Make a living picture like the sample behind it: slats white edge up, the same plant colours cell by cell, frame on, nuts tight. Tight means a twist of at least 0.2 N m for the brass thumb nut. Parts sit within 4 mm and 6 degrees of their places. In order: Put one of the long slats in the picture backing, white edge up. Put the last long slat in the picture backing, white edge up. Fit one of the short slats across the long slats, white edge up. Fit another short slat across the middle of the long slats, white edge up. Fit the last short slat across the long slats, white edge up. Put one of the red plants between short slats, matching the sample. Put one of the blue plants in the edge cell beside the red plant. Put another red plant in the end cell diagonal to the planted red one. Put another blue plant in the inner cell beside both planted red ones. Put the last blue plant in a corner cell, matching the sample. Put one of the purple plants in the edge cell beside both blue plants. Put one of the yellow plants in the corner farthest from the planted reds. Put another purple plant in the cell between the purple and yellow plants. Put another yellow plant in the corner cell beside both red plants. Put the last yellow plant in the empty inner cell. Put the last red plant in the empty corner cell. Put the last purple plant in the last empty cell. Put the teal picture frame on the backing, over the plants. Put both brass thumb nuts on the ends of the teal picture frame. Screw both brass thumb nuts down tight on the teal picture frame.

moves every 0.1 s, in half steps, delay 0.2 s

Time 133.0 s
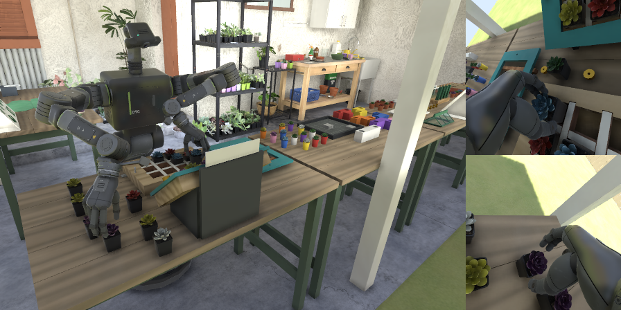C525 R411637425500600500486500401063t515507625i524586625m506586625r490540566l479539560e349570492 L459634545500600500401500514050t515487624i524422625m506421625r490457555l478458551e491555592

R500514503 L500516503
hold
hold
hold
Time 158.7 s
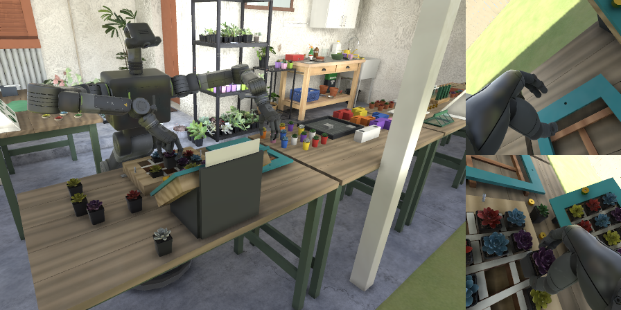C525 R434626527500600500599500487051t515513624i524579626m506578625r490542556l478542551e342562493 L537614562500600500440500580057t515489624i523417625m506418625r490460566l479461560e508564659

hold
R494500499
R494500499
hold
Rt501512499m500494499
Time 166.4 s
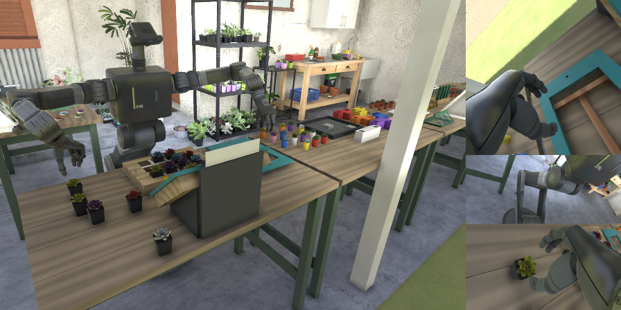C525 R353624490500600500509500600057t515511625i524583626m506583626r490540566l478539559e304574521 L535614585500600500439500580057t515489624i523417625m506418625r490460566l479461560e505563682

R500546503500506500500
R498564501500506500500
R498566501499504498500
R498558501
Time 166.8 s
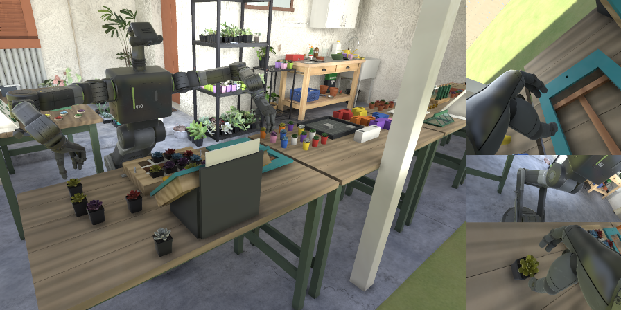C525 R353630490500600500511500599062t515508625i524586626m507586626r490540566l478539559e304576521 L535614585500600500439500580057t515489624i523417625m506418625r490460566l479461560e505563682

R498544501
R500522500
R500508503
hold
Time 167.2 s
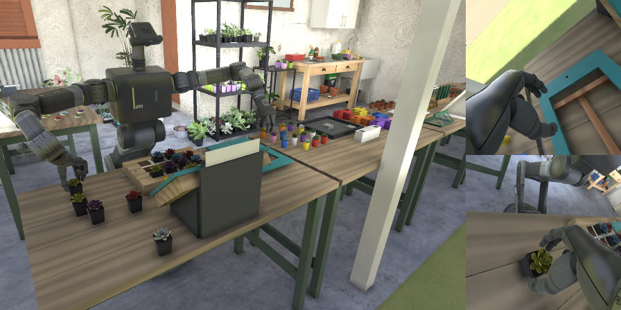C525 R352640490500600500512500599063t515508625i524586626m507586626r490540566l478539559e304579521 L535614585500600500440500580057t515489624i523417625m506418625r490460566l479461560e505563682

hold
hold
R500496500500502500500t500505500i500496500m500495500
hold
Rm500495500
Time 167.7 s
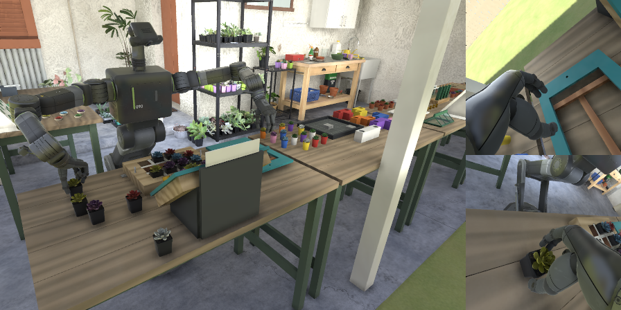C525 R353642490500600500512500599063t515508625i524586626m507586626r490540566l478539559e304580521 L535614585500600500439500580057t515489624i523417625m506418625r490460566l479461560e505563682

Rt500504500i500495500m500494500
Rm500494500
Rt500499500i499495500m500499500
Rt500504500i499499500m500499499
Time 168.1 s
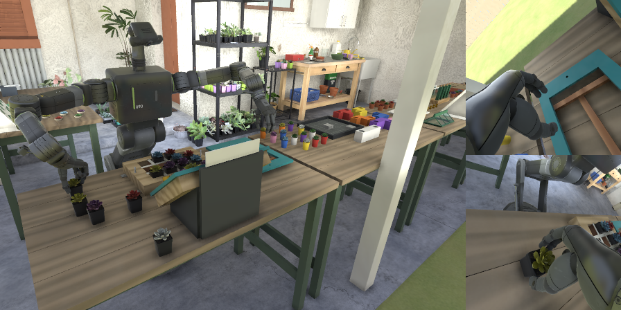C525 R353641490500600500513500599054t515512625i524582626m507581626r490540566l478539559e304580521 L535614585500600500439500580057t515489624i523417625m506418625r490460566l479461560e505563682

Rt500509499i499498499m500497498r500500498l501500499
Rt500514498i500497499m500495498r500500497l501500497
Rt500512499
Rt500512499i499493500m500493499r500500497
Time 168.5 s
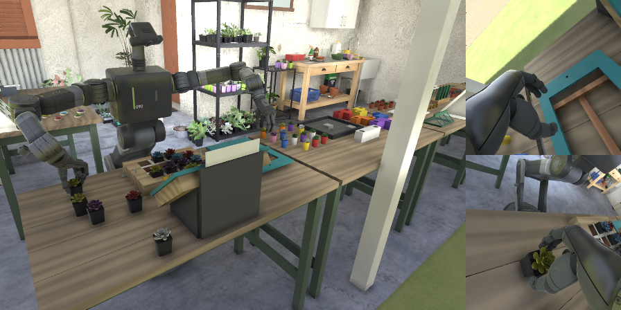C525 R353641490500600500513500599052t515513625i524580625m507579625r490540565l479539558e304580521 L535614585500600500439500580057t515489624i523417625m506418625r490460566l479461560e505563682

R500496503r500500497l501500498
R500478503t501511499l501501498
R498456501r500500497l500501498e499482498
R498426501e497472500
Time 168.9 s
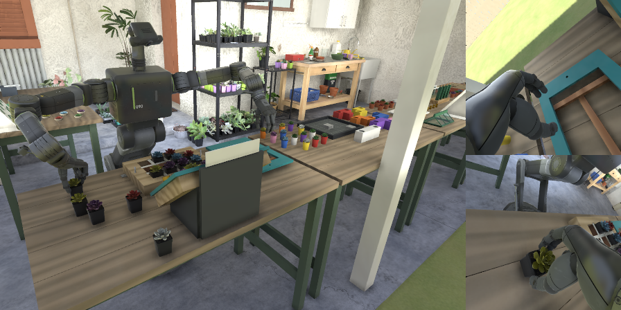C525 R353641490500600500513500599051t515513624i524580626m506579625r490540561l479539555e304580521 L535614585500600500439500580057t515489624i523417625m506418625r490460566l479461560e505563682

R502408506r500501497l500500498
R520404522
R540416540l500501498
R560440559
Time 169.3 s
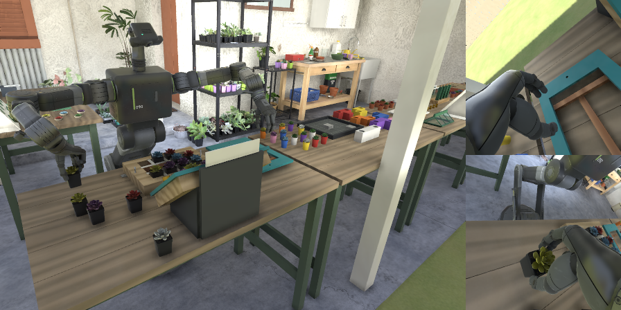C525 R354624491501600500513500599051t515513625i524580626m506579625r491541558l479540553e303574522 L535614585500600500440500580057t515489624i523417625m506418625r490460566l479461560e505564682

R573464569r499501499e513488494
R581484576e519490492
R582494578e525492490
R581496579r500502499l500501499e530492489
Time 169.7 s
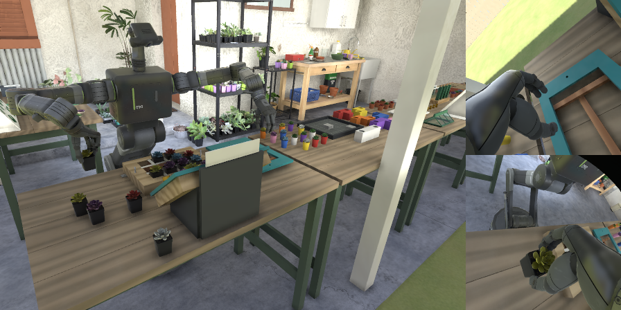C525 R368616504500600499513501599051t515513625i524580626m506579625r490541557l478541552e305572521 L535614585500600500439500580057t515489624i523417625m506418625r490460566l479461560e505564682

R581498579e540496486
R580498577e549496484
R582500578e554490485
R581500576
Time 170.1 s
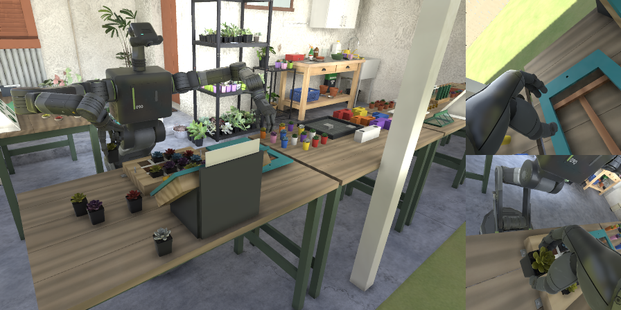C525 R385615520500600500513500599051t515513625i524580626m506579625r490543556l478542551e313570518 L535614585500600500440500580057t515489624i523417625m506418625r490460566l479461560e505563682

R581498576
R580500577
R580498577e575488491
R578498576
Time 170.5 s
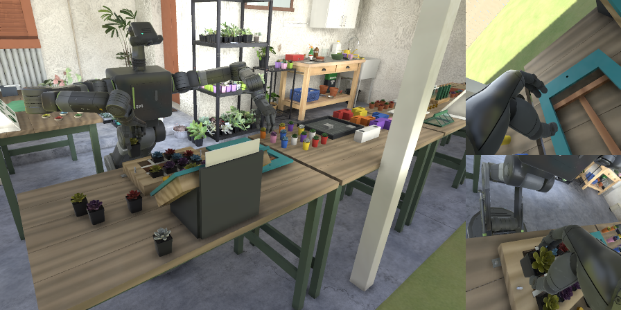C525 R399616533500600500513500599051t515513625i524580626m506579625r490543556l478542551e322569516 L535614585500600500439500580057t515489624i523417625m506418625r490460566l479461560e505563682

R580496577
R578498576e587494503
R580498577e592488509
R578500576e590492513
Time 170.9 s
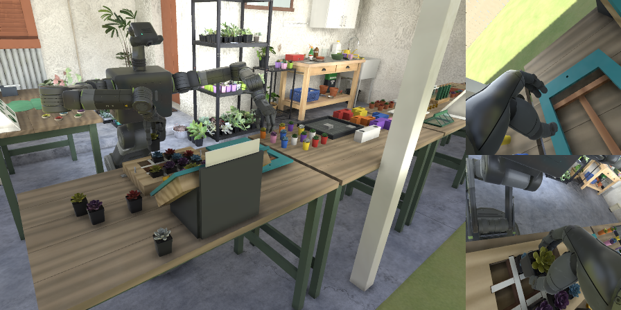C525 R416616548500600500513500599051t515513625i524580626m506579625r490543556l478542551e338567514 L535614585500600500439500580057t515489624i523417625m506418625r490460566l479461560e505563682

R577504574e592494519
R575516571e593504523
R567528564e580510523
R541544542
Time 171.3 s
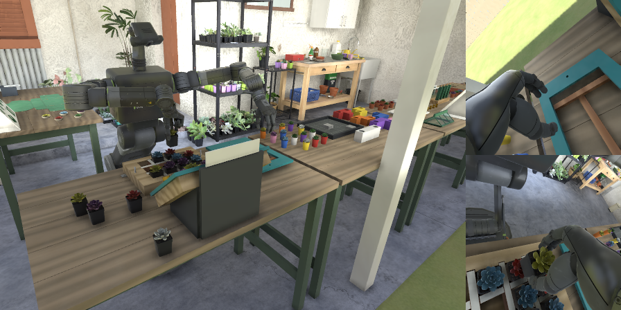C525 R432617564500600500513500599051t515513625i524580626m506579625r490543556l478542551e357565517 L535614585500600500439500580057t515489624i523417625m506418625r490460566l479461560e505563682

R515550516
R498534501
hold
Rt499512498
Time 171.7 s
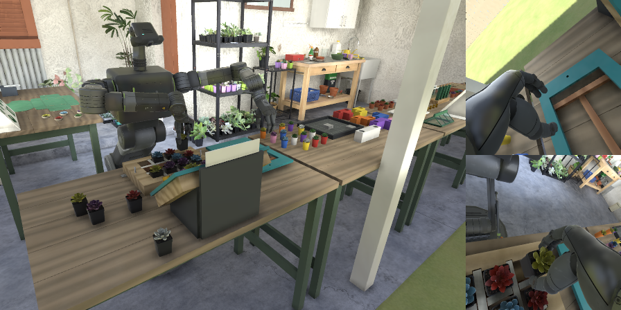C525 R440626571500600500513500599051t515513625i524580626m506579625r490543556l478542551e368570520 L535614585500600500439500580057t515489624i523417625m506418625r490460566l479461560e505563682

hold
R497498500
hold
hold
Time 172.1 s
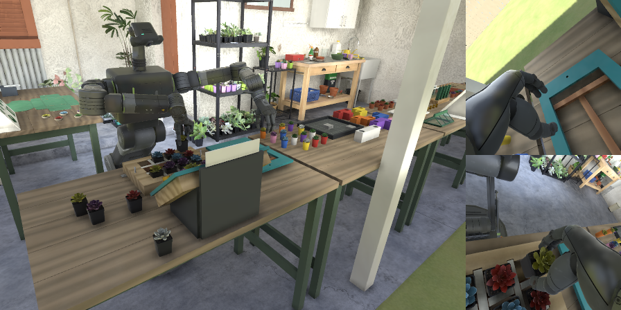C525 R440626571500600500513500599051t514513624i524580626m506579625r490543556l478542551e368570520 L535614585500600500440500580057t515489624i523417625m506418625r490460566l479461560e505563682

R494498499t502512499m500494499
R494498499
hold
hold
R499514498
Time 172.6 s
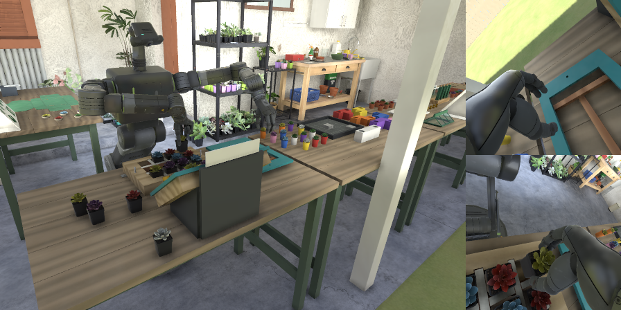C525 R440626571500600500513500599051t515513624i524580626m506579625r490543556l478542551e368570520 L535614585500600500439500580057t515489624i523417625m506418625r490460566l479461560e505563682

R499532498
R499546498e506520501
R497548500500502500500
R497540500
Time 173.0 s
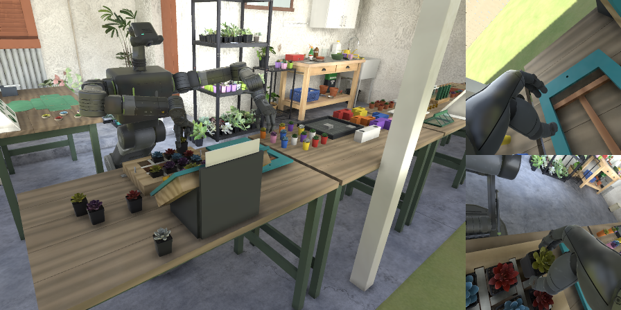C525 R440629570500600500513500599051t515513624i524580626m506578625r490543556l478542551e368572520 L535614585500600500439500580057t515489624i523417625m506418625r490460566l479461560e505563682

R496532501
R497516500
hold
R498498501
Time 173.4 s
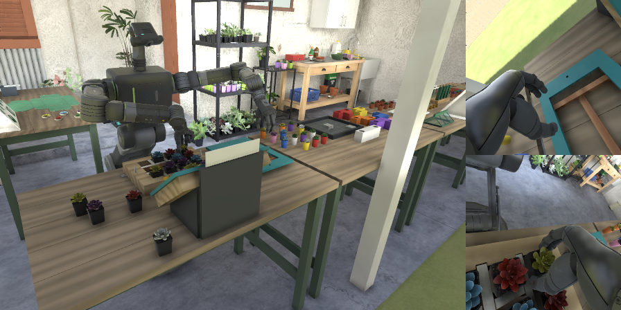C525 R440638570500600500514500599051t515513624i524580626m506578625r490543556l478542551e369576520 L535614585500600500440500580057t515489624i523417625m506418625r490460566l479461560e505563682

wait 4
R498498501
hold
hold
hold
Rt500506500i500497500m500497500
Rt499500500i500499500m500499500
Rt500499500i500501500m500501500
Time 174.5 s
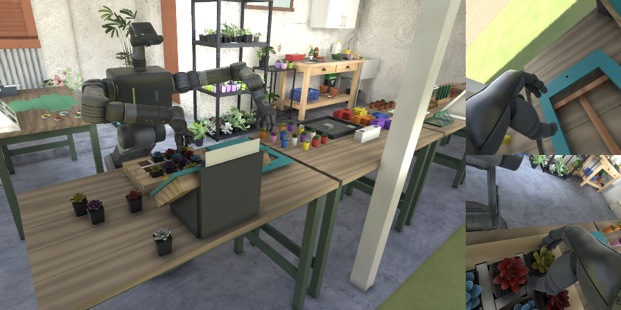C525 R440639570500600500514500599051t515513624i524580626m506578625r490543556l478542551e369577520 L535614585500600500439500580057t515489624i523417625m506418625r490460566l479461560e505563682

R498494501t500499500i500502500m500502500
R498476501t500499500i500503500m500503500
R497454500500502500500t500498500
R495430497500512500500e485456497
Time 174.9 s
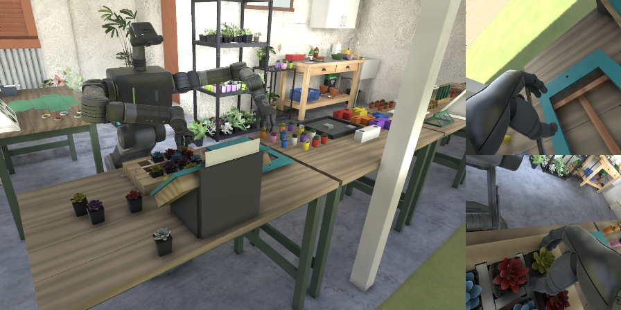C525 R440638570500600500514500599055t515511624i524582626m506581626r490543556l478542551e369576520 L535614585500600500439500580057t515489624i523417625m506418625r490460566l479461560e505563682

R490420490500522500500t500499500m500501500r500498504l500498503e469446494
R478434472500532500500t500501500m500501500r500499503l500499503
R464462452500536500500r500498507l501498506
R454482437500540500500r500500504l500499502
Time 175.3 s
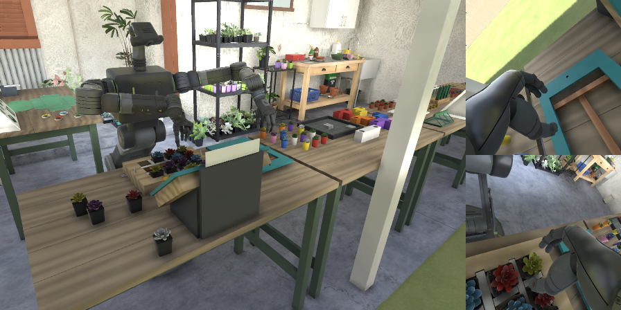C525 R438624568500600500527500596058t515510624i524583626m506582626r490542559l478541553e363567518 L535614585500600500440500580057t515489624i523417625m506418625r490460566l479461560e505563682

R451490432500540500500r500500504l501498503e408488484
R448494429500540500500r500500502l501499503e410490490
R447496427500538500500r500500502e408494494
R446498426500538500500r500500502e410494500
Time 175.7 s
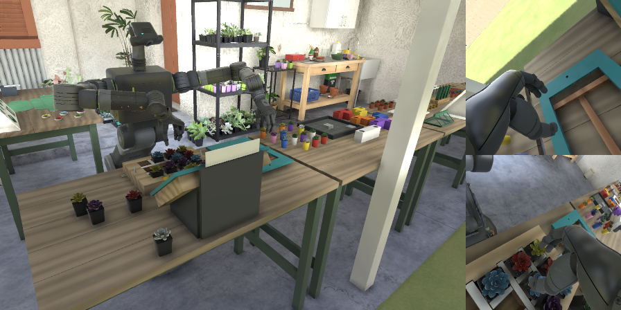C525 R430622557500600500550500587057t515510624i524583626m506583625r490541563l478539556e349566515 L535614585500600500440500580057t515489624i523417625m506418625r490460566l479461560e505563682

R446498426500538500500r500499501l500500501
R447496424500540500500r500499501
R444500424500540500500r500499501
R446500426500538500500
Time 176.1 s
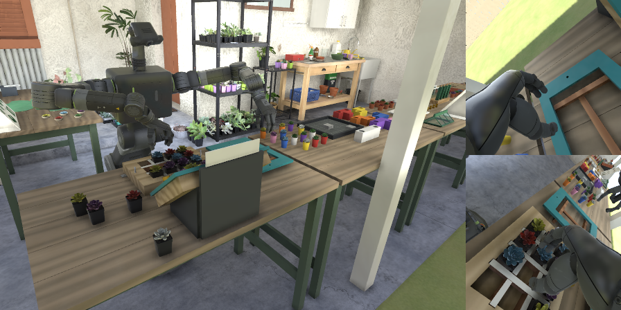C525 R420621541500600500571500570057t515511624i524583626m506583625r490541565l479539559e331564515 L535614585500600500440500580057t515489624i523417625m506418625r490460566l479461560e505563682

R446498426500538500500e430502518
R446498426498538501500e437498520
R447496424498540501500
R446498426500540500500
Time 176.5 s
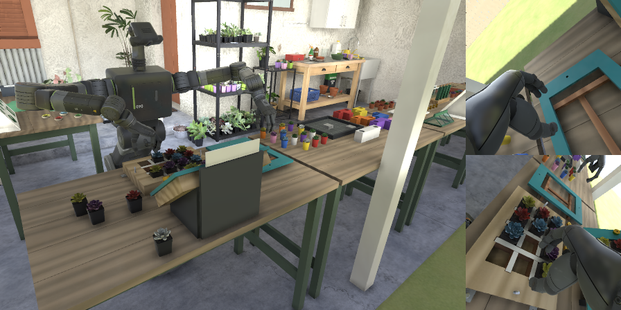C525 R409622526500600500588500548057t515511624i524583626m506583625r490540566l479539559e315566518 L535614585500600500439500580057t515489624i523417625m506418625r490460566l479461560e505563682

R447498424500540500500
R447498424500538500500
R449498426498538501500
R447498427498538501500e464504519
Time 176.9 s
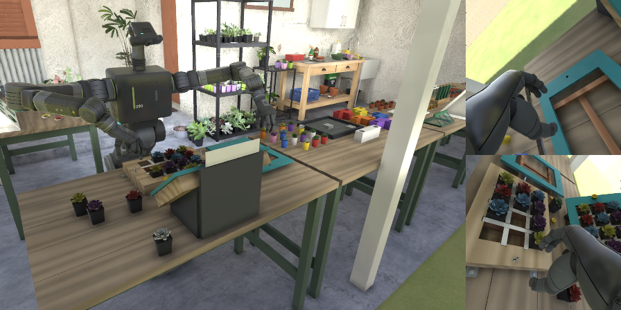C525 R398622509500600501598500519057t515511624i524583626m506583625r490540566l479539559e300568523 L535614585500600500439500580057t515489624i523417625m506418625r490460566l479461560e505563682

R447498427498538501500e465504517
R446498426500540500500e470506517
R446498426500540500500e474506516
R449498426500538500500e479504512
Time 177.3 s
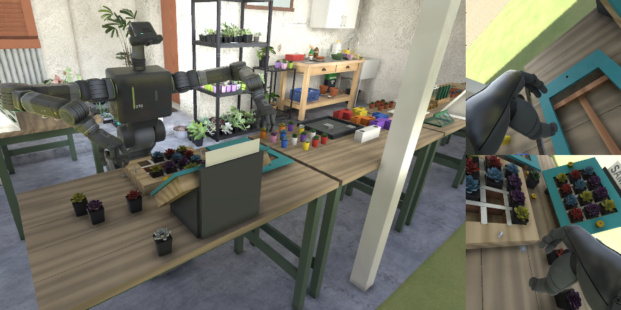C525 R388622495500600500600500495057t515511624i524583626m506583625r490540566l479539559e295569526 L535614585500600500439500580057t515489624i523417625m506418625r490460566l479461560e505563682

R449498426497538500500e485504510
R451502429498540501500e486504508
R452506433498540501500e491504507
R457514440500540500500e493504503
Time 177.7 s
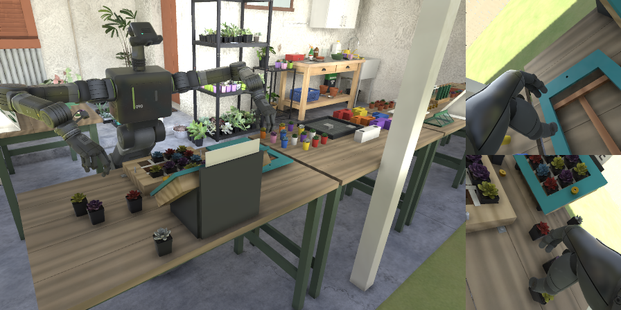C525 R378622480500600500595500468057t515511624i524583626m506583625r490540566l479539559e291571529 L535614585500600500439500580057t515489624i523417625m506418625r490460566l479461560e505563682

R460520447500538500500e497504502
R473524463498532501500e498502501
R483528478498530501500
R494520492498544501500
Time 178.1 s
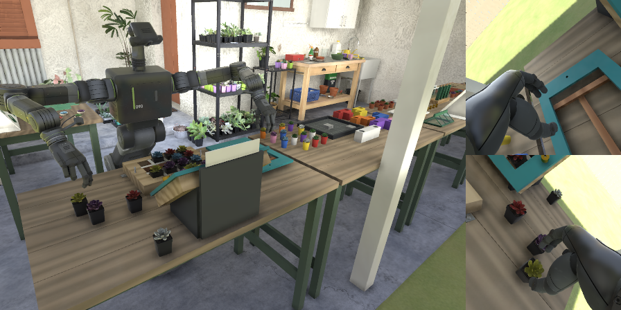C525 R369625468500600501583500444057t515511624i524583626m506583625r490540566l479539559e289571530 L535614585500600500439500580057t515489624i523417625m506418625r490460566l479461560e505563682

R497508500500564500500
R500496503499580498500
R501494502499590498500
R503496500498596501500
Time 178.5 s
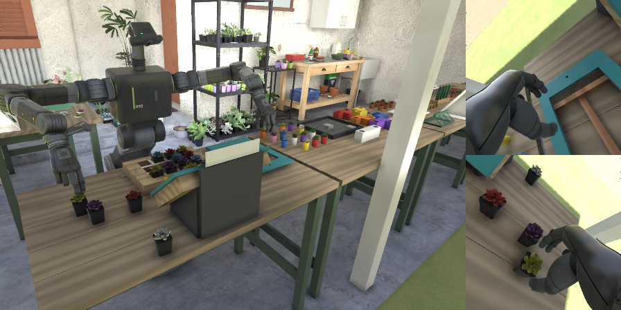C525 R368629466500600501558501419057t515511624i524583626m506583625r490540566l479539559e289572530 L535614585500600500439500580057t515489624i523417625m506418625r490460566l479461560e505563682

R503498500498600501500
R500498500498580501500
R498498501500544500500
hold
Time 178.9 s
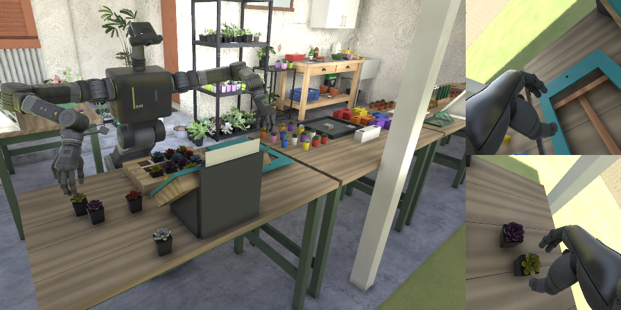C525 R368629466500600500491500400057t515511624i524583626m506583625r490540566l479539559e299569524 L535614585500600500439500580057t515489624i523417625m506418625r490460566l479461560e505563682

hold
R498498501500500500500
hold
R501502502t500497500i499503500m500503500
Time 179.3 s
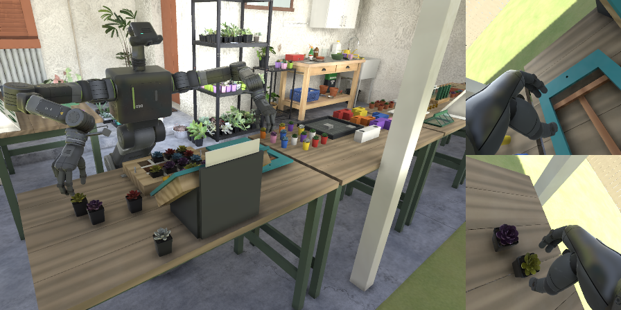C525 R368629466500600500485500401057t515511624i524583626m506583625r490540566l479539559e300569524 L535614585500600500440500580057t515489624i523417625m506418625r490460566l479461560e505563682

R501516502m500504500
R501532502
R500544500
R500548500
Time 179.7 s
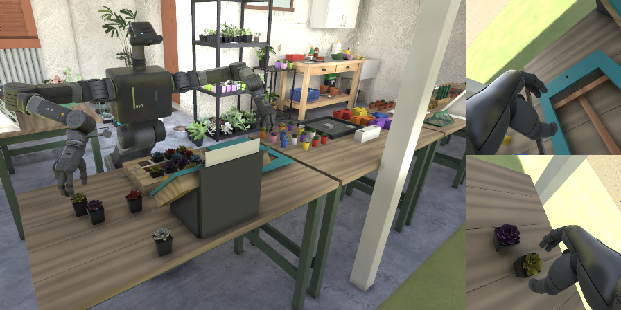C525 R369631466500600500485500401062t515508624i523585626m506586625r490540566l479539559e300569523 L535614585500600500439500580057t515489624i523417625m506418625r490460566l479461560e505563682

R500542500
R498532501
R498516501
hold
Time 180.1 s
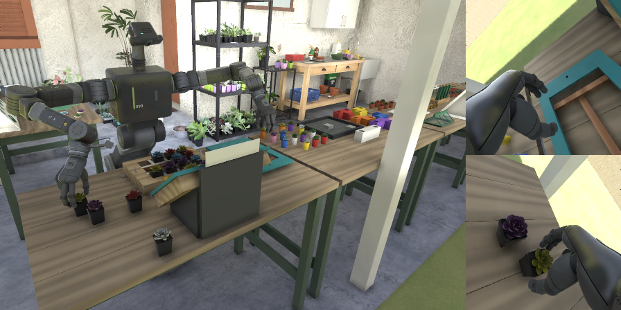C525 R369641466500600500485500401063t515508624i523586626m506586625r490540566l479539559e302572522 L535614585500600500440500580057t515489624i523417625m506418625r490460566l479461560e505563682

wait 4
R501496502
hold
hold
R498498501
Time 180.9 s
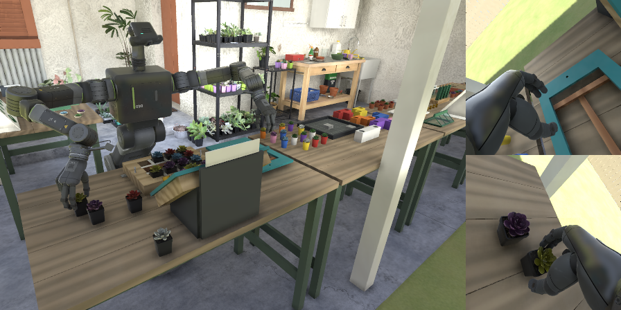C525 R369642466500600500485500401063t515508624i523586626m506586625r490540566l479539559e302573522 L535614585500600500439500580057t515489624i523417625m506418625r490460566l479461560e505563682

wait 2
R498498501500502500500t500506500i500497500m500495500
hold
Ri500497500m500495500
Rt500504500i500496500m500495500
Rt500499500i500496500m500495500
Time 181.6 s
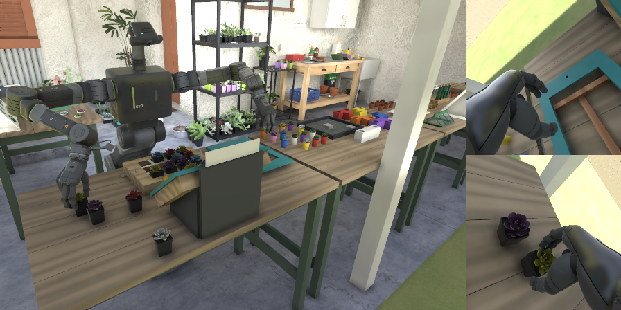C525 R369642466500600500484500401055t515513624i523583626m506582626r490540566l479539559e302573522 L535614585500600500439500580057t515489624i523417625m506418625r490460566l479461560e505563682

Ri500496500m500500499
Rt500504500i500500499m500499500
Rt501511499i500500499m500498499r500500498l500501498
Rt501514499i500498500m500495499r500500497l501500497
Rt501511499i500496500m500494499l501500497
Rt500511499i499493500m500492499r500500497l501501497
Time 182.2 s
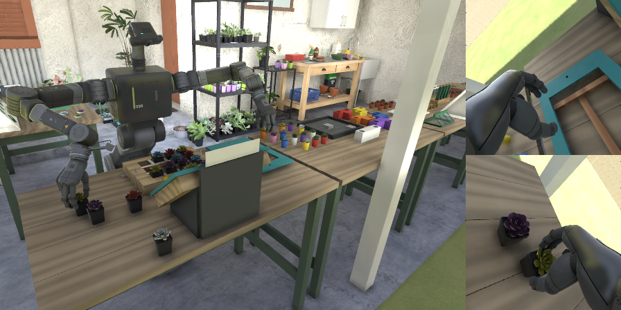C525 R369642466500600500484500401053t515513624i524581625m506581625r490540566l479539559e302573522 L535614585500600500439500580057t515489624i523417625m506418625r490460566l479461560e505563682

R498494501r500500497l501500498
R498478501r500500497l500500498
R498454501r500500497l500500498e495480504
R501422504
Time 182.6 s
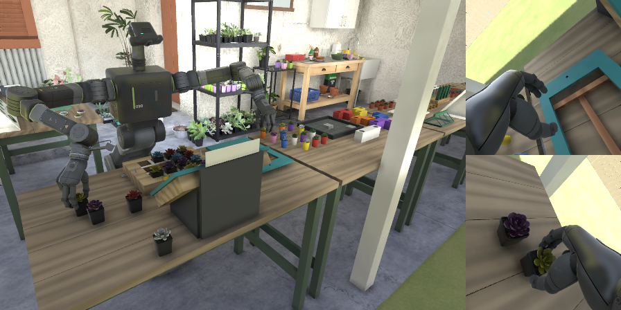C525 R369641466500600500484500401051t515515624i524581626m506580625r490540562l479540555e302573522 L535614585500600500439500580057t515489624i523417625m506418625r490460566l479461560e505563682

R506404511r500501497l500501498
R525410534500498500500
R546430561
R561456582r499501499l500501499
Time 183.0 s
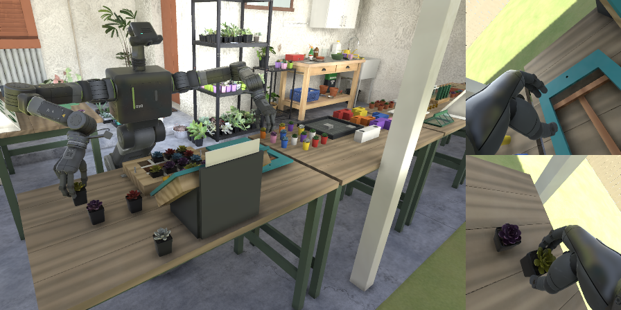C525 R369628466500600500484500401051t515514624i524581626m506580625r490540559l479540553e301568523 L535614585500600500439500580057t515489624i523417625m506418625r490460566l479461560e505563682

R567476590e543474486
R569490593e550476483
R568496594r500501499e560476483
R566498593e566476483
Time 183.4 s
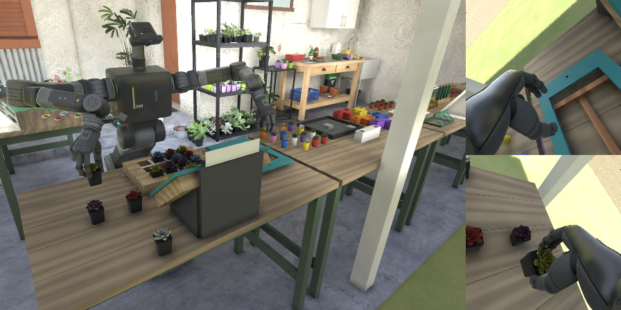C525 R382618483500600499485499401051t515514624i524580626m506580625r490541557l478541551e309563521 L535614585500600500439500580057t515489624i523417625m506418625r490460566l479461560e505563682

R566498593
R569496593502498499500
R569498593
R569498593e599482495
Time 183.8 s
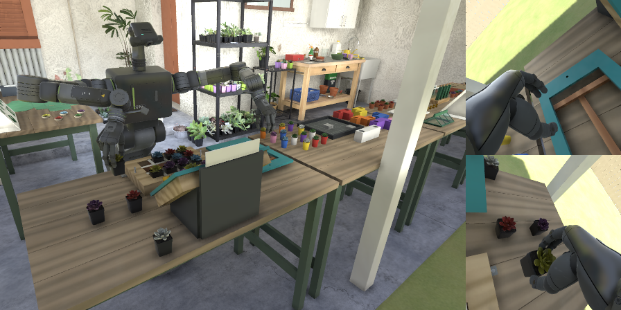C525 R396618502500600499485499401051t515514624i524580626m506580625r490542556l478541551e324559517 L535614585500600500439500580057t515489624i523417625m506418625r490460566l479461560e505563682

R566500593e604482502
R566498593e607480509
R565500591e609470521
R567504590e612466531
